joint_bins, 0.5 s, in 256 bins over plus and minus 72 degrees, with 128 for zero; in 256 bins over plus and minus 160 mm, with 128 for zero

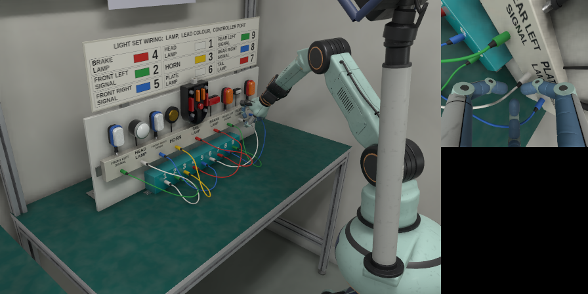R joints 30 40 81 50 22 -7, 645 -311 139, 62 -9 -78, 32 -88 35, 25, tips 0 -21 133, 17 10 133, -18 10 133. Torso joints 254. Base. Camera -205 989 774, 54 -71 -44, -79 -62 2

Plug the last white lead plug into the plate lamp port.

132 106 149 123 133 130 45 128 128 128 128 128 128 128 128 128 128 128 128 128
